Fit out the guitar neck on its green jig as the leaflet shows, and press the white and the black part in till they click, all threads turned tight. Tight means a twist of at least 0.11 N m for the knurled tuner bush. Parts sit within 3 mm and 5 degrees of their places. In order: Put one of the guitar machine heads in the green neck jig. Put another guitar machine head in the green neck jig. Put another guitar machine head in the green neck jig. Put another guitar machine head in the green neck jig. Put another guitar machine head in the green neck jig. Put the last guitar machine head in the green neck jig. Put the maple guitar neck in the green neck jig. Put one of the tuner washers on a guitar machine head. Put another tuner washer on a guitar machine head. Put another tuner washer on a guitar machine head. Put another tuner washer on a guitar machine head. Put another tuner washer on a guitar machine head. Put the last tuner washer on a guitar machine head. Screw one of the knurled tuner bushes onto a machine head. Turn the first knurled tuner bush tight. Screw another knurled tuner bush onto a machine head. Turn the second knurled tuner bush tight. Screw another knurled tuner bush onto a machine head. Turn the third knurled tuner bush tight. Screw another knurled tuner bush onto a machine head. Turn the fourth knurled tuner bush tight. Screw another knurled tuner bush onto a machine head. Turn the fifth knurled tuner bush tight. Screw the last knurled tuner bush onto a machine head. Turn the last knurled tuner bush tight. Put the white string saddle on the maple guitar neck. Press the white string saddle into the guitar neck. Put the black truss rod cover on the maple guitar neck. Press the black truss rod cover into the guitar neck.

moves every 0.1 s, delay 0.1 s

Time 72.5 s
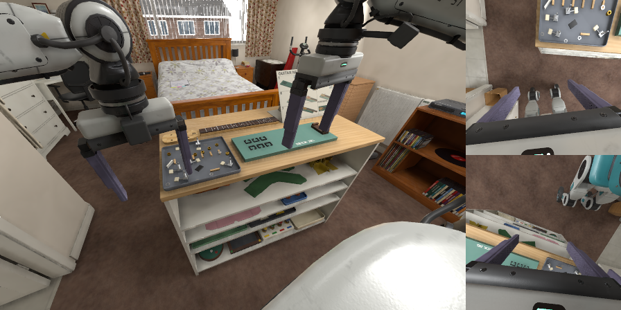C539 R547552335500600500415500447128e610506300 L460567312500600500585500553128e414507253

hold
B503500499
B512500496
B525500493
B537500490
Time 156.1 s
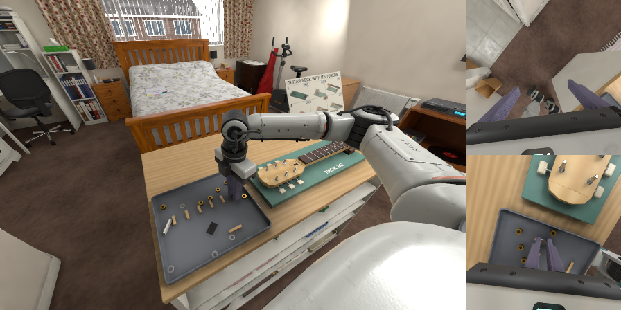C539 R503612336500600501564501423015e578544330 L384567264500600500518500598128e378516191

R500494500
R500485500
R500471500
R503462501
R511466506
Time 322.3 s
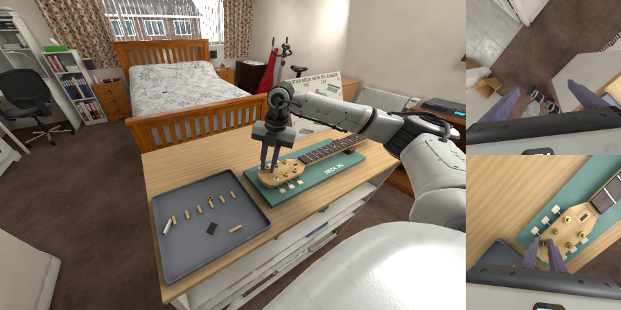C539 R534601359500600500597500477024e598543320 L384567264500600500518500598128e378515191

R500500500500442500500
R500500500500442500500
R500500500500442500500
R500500500500442500500
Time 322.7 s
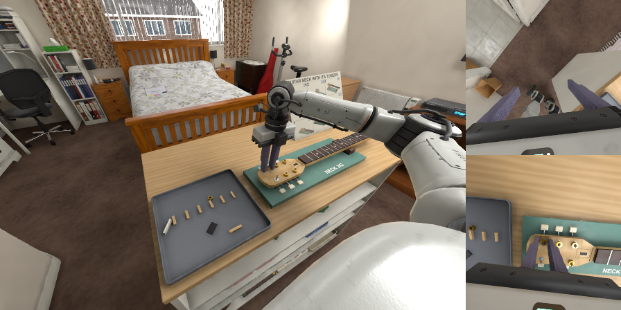C539 R534601358500600500580500560024e598544320 L384567264500600500518500598128e378515191

R500500500500442500500
R500500500500442500500
R500500500500442500500
R500500500500441500500
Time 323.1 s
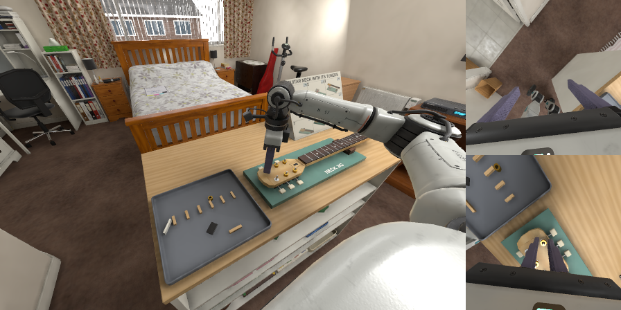C539 R534601359500600500506500600024e598544320 L384567264500600500518500598128e378515191

R500500500500441500500e502496499
R500500500500442500500
R500499500500442500500
R500500500500442500500
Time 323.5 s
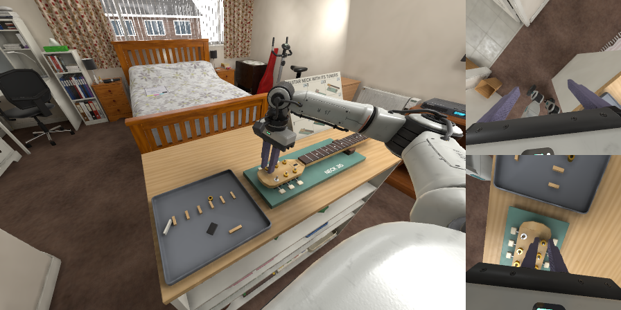C539 R534602359500600500427500568024e598544320 L384568264500600500518500598128e378515191

R500500500500442500500
R500500500500442500500
R500500500500442500500
R500500500501442500500
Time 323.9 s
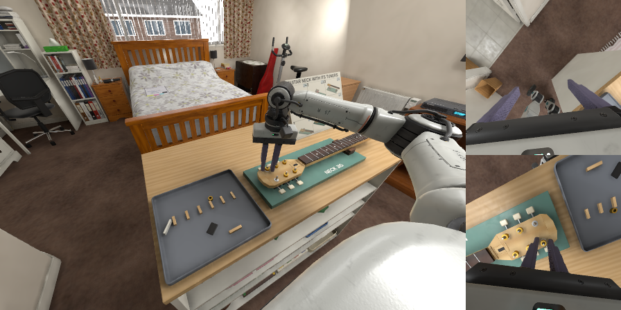C539 R534601359500600500401500487024e598544320 L384568264500600500518500598128e378515191

R500500500501445500476
R500500500500461500500
R500500500500479499500
R500500500500492499500
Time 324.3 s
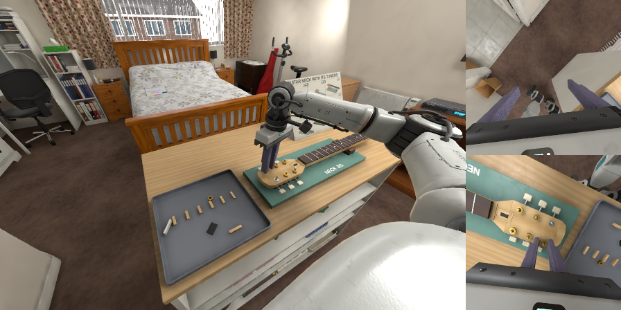C539 R534602359499600500431500428020e598544320 L384568264500600500518500598128e378515191

R500500500500498500500
hold
hold
hold
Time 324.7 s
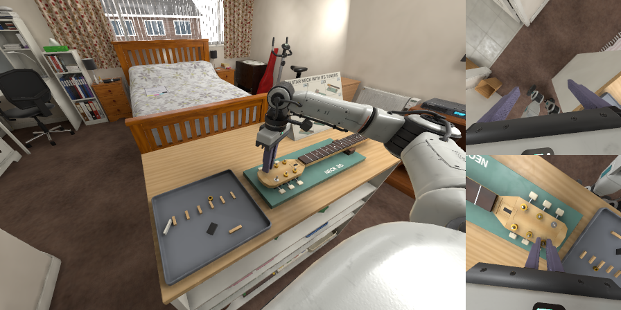C539 R534602359500600500434500425014e598544320 L384568264500600500518500598128e378515191

hold
R500500500500524500500
R500500500500549500500e501496500
R500500500500558500500
R500500500500558500500
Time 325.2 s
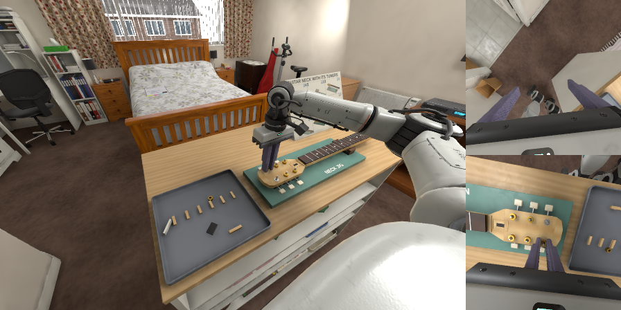C539 R534601359500600500404500473014e598543320 L384567264500600500518500598128e378515191

R500500500500558500500
R500500500500558500500
R500500500500558500500
R500500500500558500500
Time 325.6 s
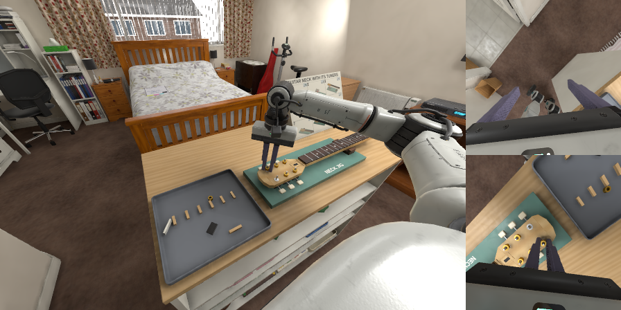C539 R534601358500600500417500556014e598543320 L384567264500600500518500598128e378515191

R500500500500559501500
R500500500500559501500
R500500500500558500500
R500500500500558500500e500499500
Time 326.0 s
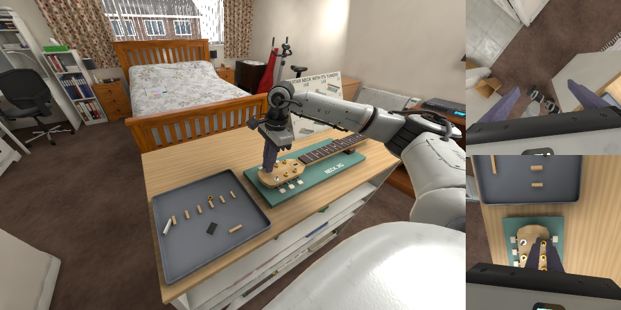C539 R534601359500600500491500600014e598544320 L384567264500600500518500598128e378515191

R500500500500558500500
R500500500500558500500
R500500500500558500500
R500500500500559501500
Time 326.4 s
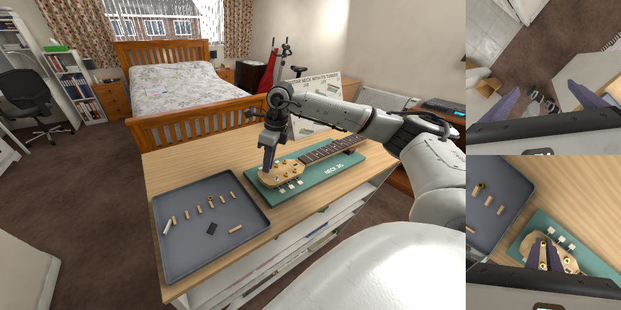C539 R534602359500600500570500571014e598545321 L384568264500600500518500598128e378515191

R500500500500559501500e502498499
R500500500500558500500
R500500500500558500500
R500500500500558500500
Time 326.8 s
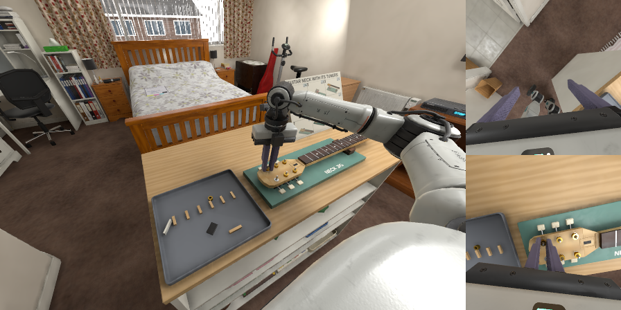C539 R534602359500600500600500491014e598544320 L384568264500600500518500598128e378515191

R500500500500558500500
R500500500500558500500
R500500500500559500500
R500500500500559500500e501496500
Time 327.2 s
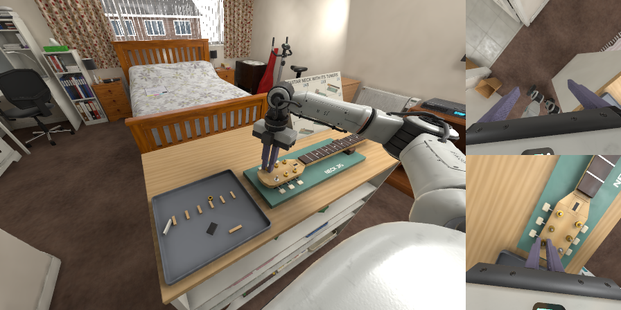C539 R534602359500600500556500417014e598545320 L384568264500600500518500598128e378515191

R500500500500558500500
R500500500500555500510
R500500500500539500500
hold
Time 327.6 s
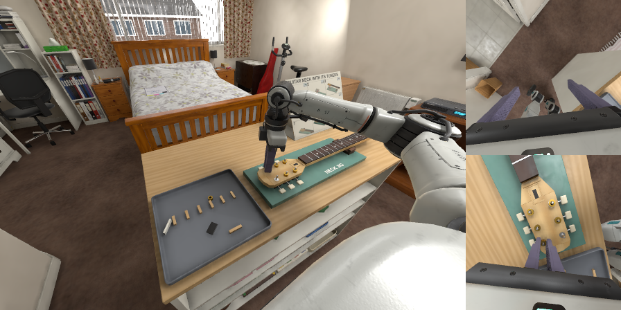C539 R534601358500600500484500401014e598544320 L384567264500600500518500598128e378515191

R500500500500484500500
R500500500500456500500
R500500500500444500500
R500500500500442500500
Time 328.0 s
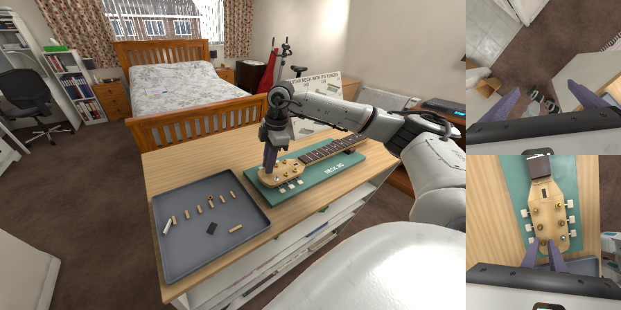C539 R534601359500600500534500406025e598544320 L384567264500600500518500598128e378515191

R500500500500442500500
R500500500501442500500
R500500500501441500500
R500500500500441500500
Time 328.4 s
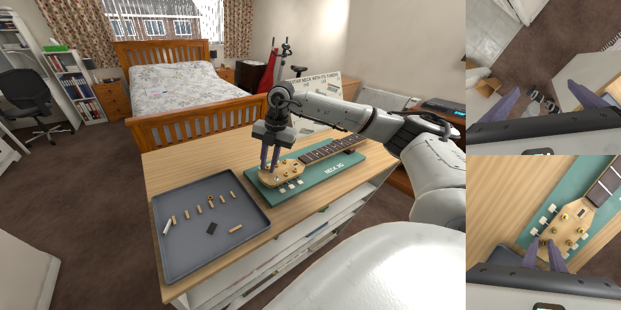C539 R534601358500600500594500466025e598544320 L384567264500600500518500598128e378515191

R500500500500442500500
R500500500500442500500e502496499
R500500500500442500500
R500500500500442500500
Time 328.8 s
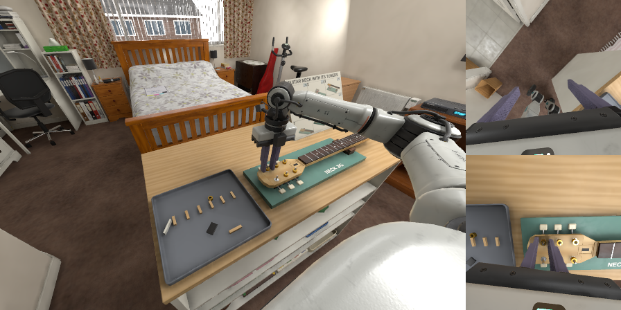C539 R534602359500600500586500551025e598544320 L384568264500600500518500598128e378515191

R500501500500442500500
R500500500500442500500
R500500500500442500500
R500500500500442500500
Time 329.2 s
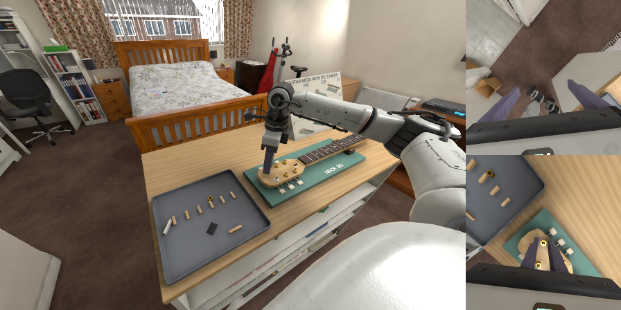C539 R534602358500600500516500599025e598544320 L384568264500600500518500598128e378515191

R500500500500442500500
R500500500500441500500
R500500500500441500500
R500500500500442500500e501496500
